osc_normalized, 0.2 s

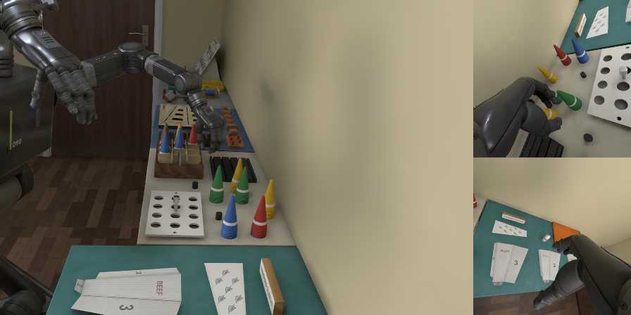R 401 -321 434, 0 0 -100, 99 -15 0, 96, tips 15 -12 123, 21 106 124, 4 106 125, -13 107 122, -28 104 102. L 543 284 164, 5 -2 -100, -88 47 -5, 25, tips 15 -27 124, 23 -67 125, 6 -67 125, -10 -40 66, -21 -39 60. Base. Camera 819 -1018 680, -12 92 -38, 98 17 10

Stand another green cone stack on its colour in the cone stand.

[0.003, 0.000, -0.001, 0.000, 0.000, 0.000, -1.00, 0.000, 0.000, 0.000, 0.000, 0.000, 0.000, 0.000, 0.000, 0.000, 0.000, 0.000, 0.000, 0.000, 0.000, 0.000, 0.203, -0.154, -0.030, -0.006, 0.007, -0.030, 0.48, 0.000, 0.000, 0.000, 0.000, 0.000, 0.000, 0.000, 0.000, 0.000, 0.000, 0.000, 0.000, 0.000, 0.000, 0.000, 0.000, 0.000, 0.000]
